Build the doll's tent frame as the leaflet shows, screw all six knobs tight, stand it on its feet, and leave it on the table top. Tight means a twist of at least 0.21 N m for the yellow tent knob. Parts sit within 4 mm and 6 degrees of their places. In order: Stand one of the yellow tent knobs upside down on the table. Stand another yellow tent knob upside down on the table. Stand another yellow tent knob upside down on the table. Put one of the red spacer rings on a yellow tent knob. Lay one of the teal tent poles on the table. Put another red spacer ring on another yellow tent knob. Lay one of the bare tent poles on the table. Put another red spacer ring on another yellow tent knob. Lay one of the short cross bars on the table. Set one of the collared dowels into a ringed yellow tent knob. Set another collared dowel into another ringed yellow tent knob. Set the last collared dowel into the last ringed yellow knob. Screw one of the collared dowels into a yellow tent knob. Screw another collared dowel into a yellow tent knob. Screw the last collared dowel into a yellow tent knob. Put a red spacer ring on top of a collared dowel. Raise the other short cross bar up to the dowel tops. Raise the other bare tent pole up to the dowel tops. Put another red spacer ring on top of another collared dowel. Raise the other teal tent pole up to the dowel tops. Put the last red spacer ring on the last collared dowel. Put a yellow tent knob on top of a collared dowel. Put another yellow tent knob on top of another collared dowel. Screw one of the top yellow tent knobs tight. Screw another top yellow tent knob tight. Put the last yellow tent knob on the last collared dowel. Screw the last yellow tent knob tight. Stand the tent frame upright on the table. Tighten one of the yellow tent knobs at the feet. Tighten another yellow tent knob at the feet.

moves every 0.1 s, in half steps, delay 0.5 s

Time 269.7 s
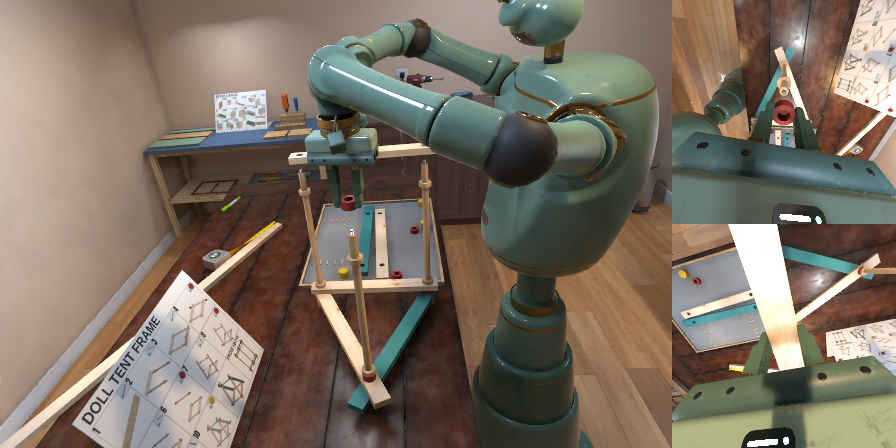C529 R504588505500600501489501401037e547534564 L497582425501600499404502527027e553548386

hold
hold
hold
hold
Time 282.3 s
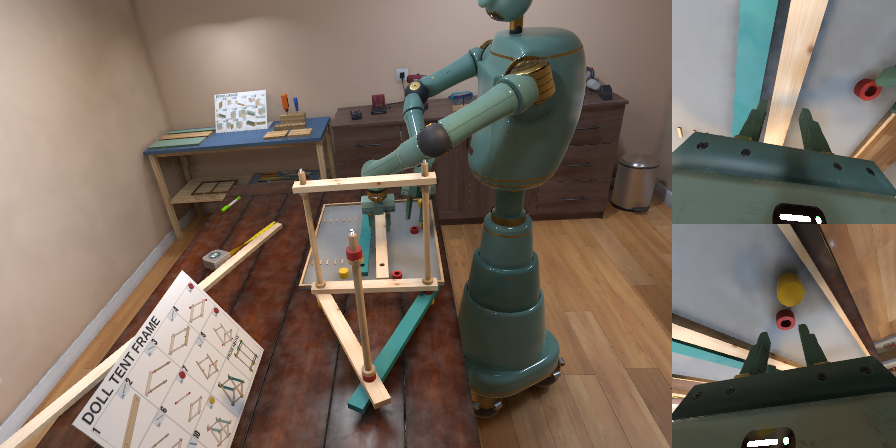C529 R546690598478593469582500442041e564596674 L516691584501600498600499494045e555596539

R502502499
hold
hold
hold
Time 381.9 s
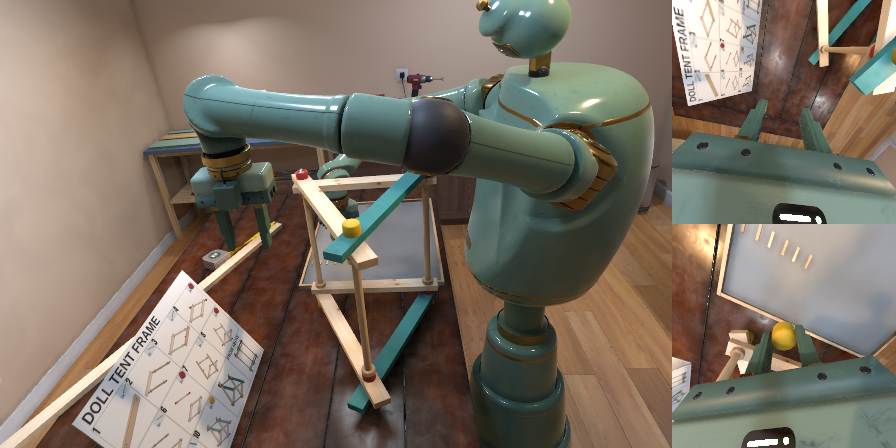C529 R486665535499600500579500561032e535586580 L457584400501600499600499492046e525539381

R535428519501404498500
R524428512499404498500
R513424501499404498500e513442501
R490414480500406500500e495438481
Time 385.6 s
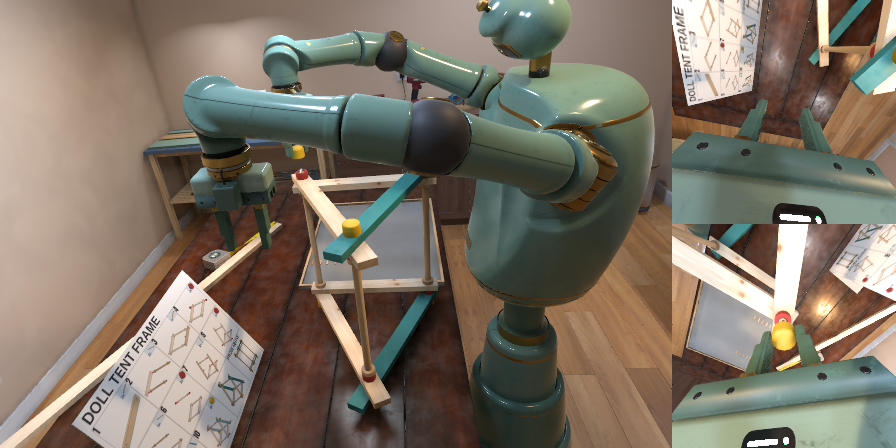C529 R467585507500600501422501437032e529537543 L457584400501600499600499492046e525539381

R502506501
hold
hold
R502502499500546500500
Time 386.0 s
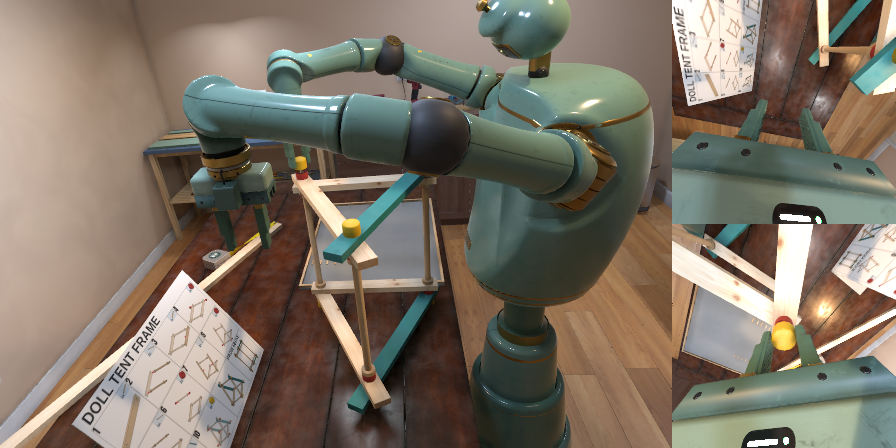C529 R467591507500600501423500437032e528540546 L457584400501600499600499492046e525539381

R502502499500594500500
R502502499500614500500
R502502499500616500500
R502502499500616500500
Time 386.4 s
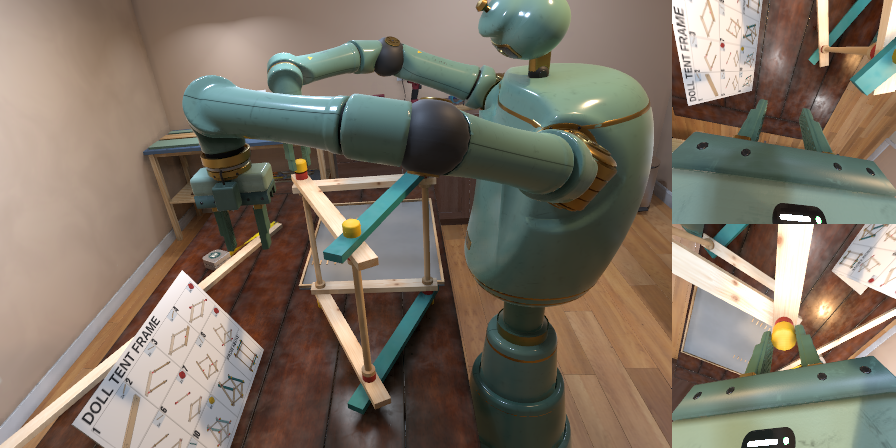C529 R467592507500600501422500437032e528540547 L457584400501600499600499492046e525539381

R502502501500618500500
R502502501499618498500
R502502499499616498500
R502502499500616500500
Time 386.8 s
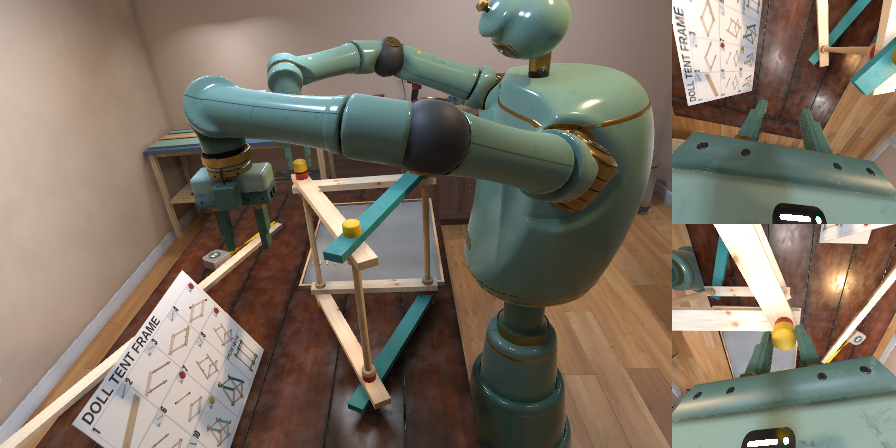C529 R467592507500600501400499506032e528540547 L457584400501600499600499492046e525539381

R502502501500616500500
R502502499499616498500
R502502499499616498500
R502502499500616500500
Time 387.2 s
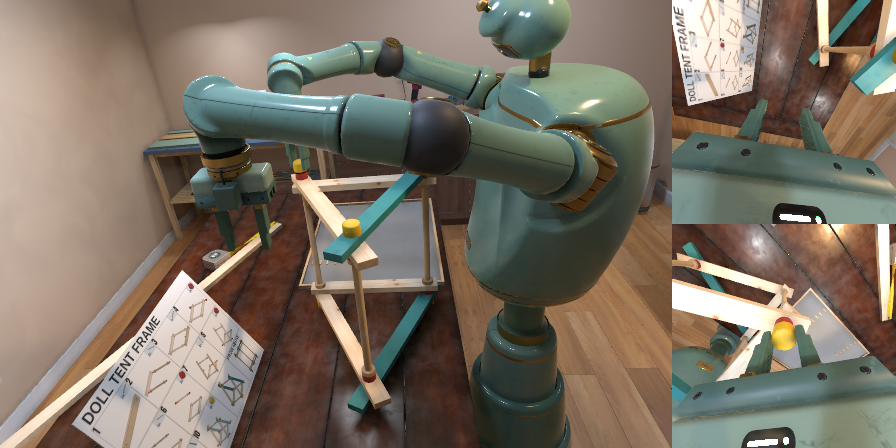C529 R467592507500600501431499573032e527541547 L457584400501600499600499492046e525539381

R502502501500618500500
R502502501500616500500
R502502499500616500500
R502502499499616498500
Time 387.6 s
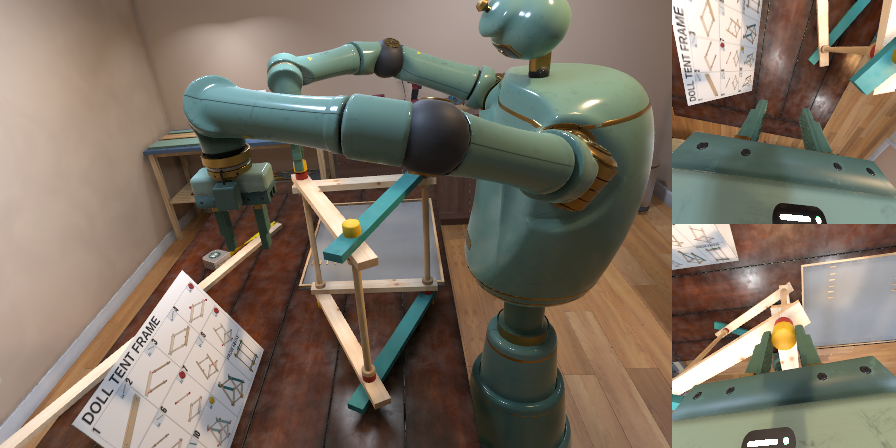C529 R467592507500600501509499600032e527541547 L457584400501600499600499492046e525539381

R502502499499616498500
R502502499500614500500
R502502501500616500500
R502502501499616498500
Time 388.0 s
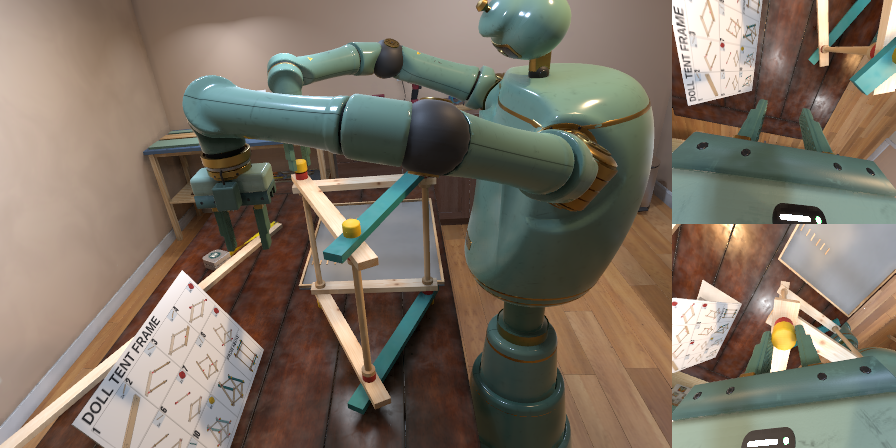C529 R467592507499600501581500559032e527541547 L457584400501600499600499492046e525539381

R502502501499616498500
R502502499500618500500
R502502499500608500500
R502502499499568498500
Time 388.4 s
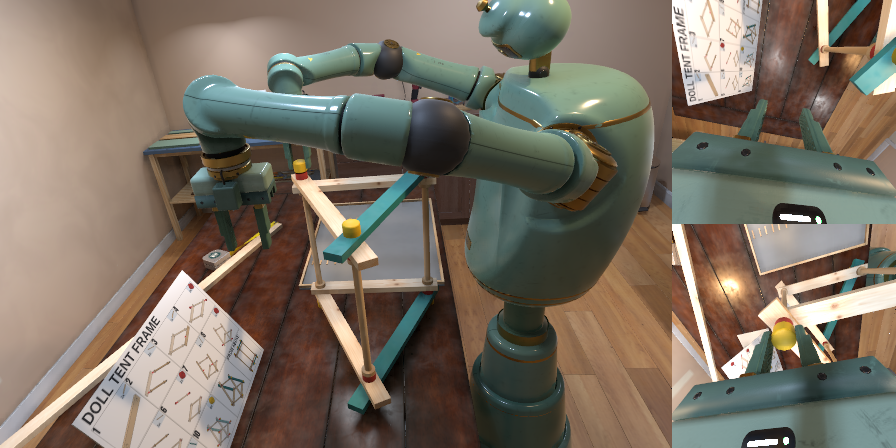C529 R467592507499600501597501478032e527542547 L457584400501600499600499492046e525539381

R502502499499526498500
hold
hold
R502502501500500500510
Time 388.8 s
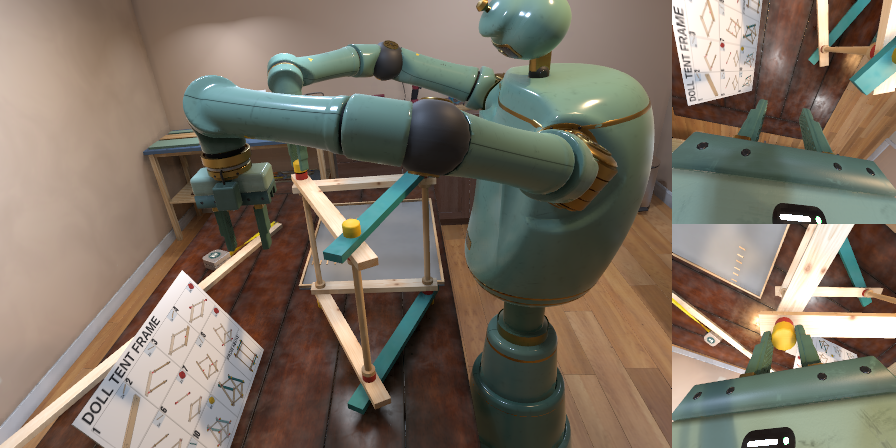C529 R467592507499600501548501412032e527543548 L457584400501600499600499492046e525539381

R502502501500500500508
hold
hold
R502498499500492500500
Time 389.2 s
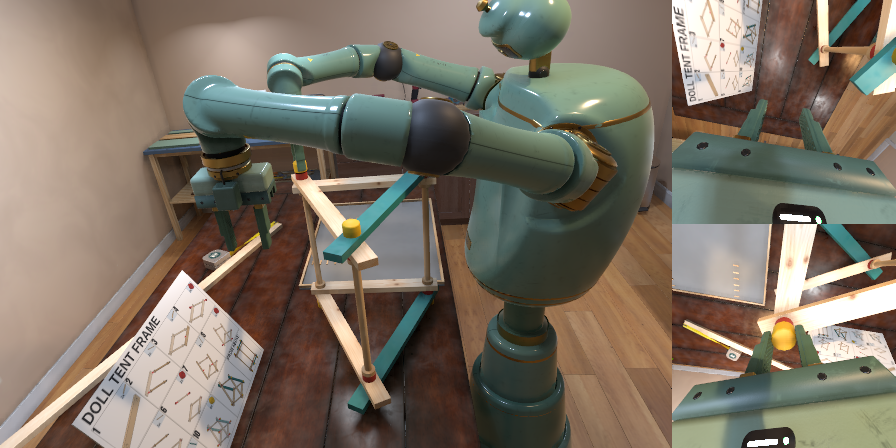C529 R467592507500600501529501404032e527543548 L457584400501600499600499492046e525539381

R502498499500454500500
R502498499500414500500
R502498499500392500500
R502498499500388500500
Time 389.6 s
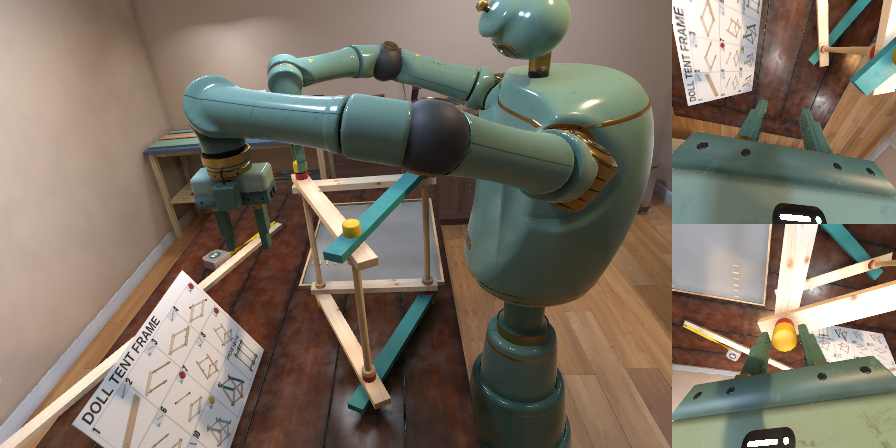C529 R467593507500600501529501404040e527543548 L457584400501600499600499492046e525539381

R502498499500388500500
R500498500500388500500
R500500500500386500500
R502500499500388500500
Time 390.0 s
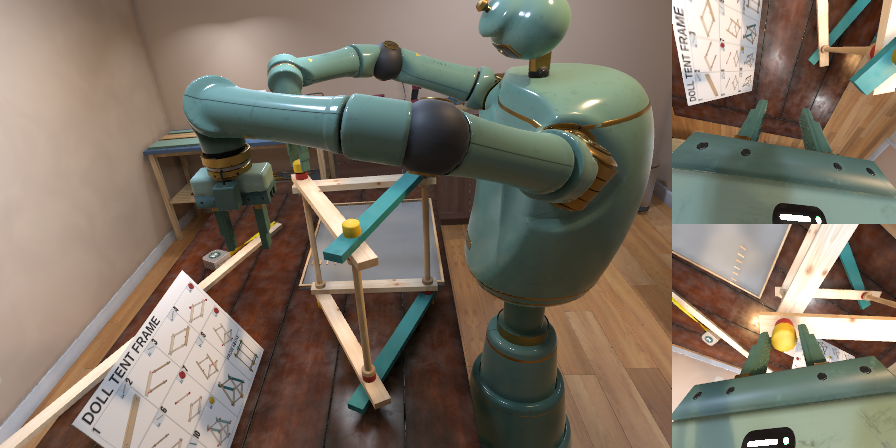C529 R467593507500600501566501425040e527543548 L457584400501600499600499492046e525539381

R502498499500388500500
R501498502500390500500
R501498502500388500500
R502498499498388501500
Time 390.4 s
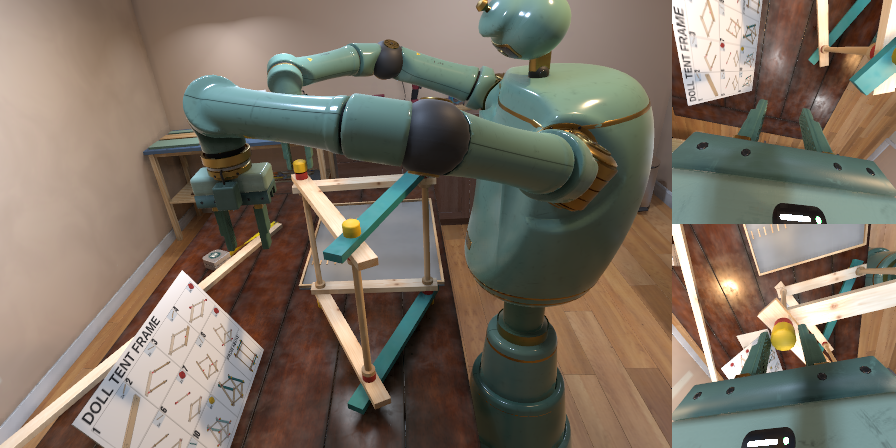C529 R467593507500600501600500498040e527542547 L457584400501600499600499492046e525539381

R502498499498388501500
R500498500500388500500
R500500500500388500500
R502500499500388500500
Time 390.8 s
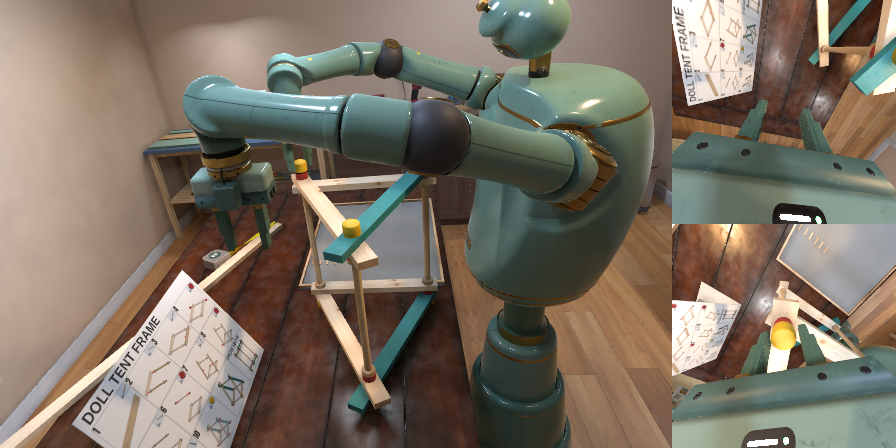C529 R467593507500600501569499572040e527541547 L457584400501600499600499492046e525539381

R502498501498388501500
R501498502498388501500
R501498502500388500500
R502500499500388500500
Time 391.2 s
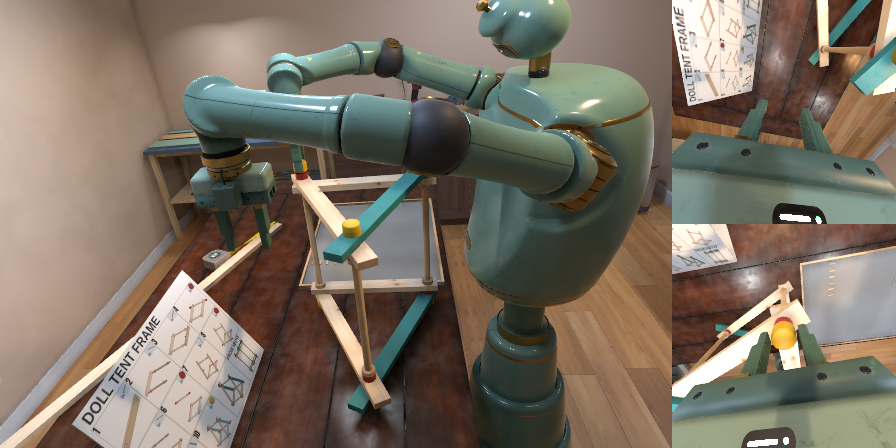C529 R467592507500600501493499600040e527541547 L457584400501600499600499492046e525539381

R502500499500388500500
R502500499498388501500
R502498499498388501500
R501498502500388500500
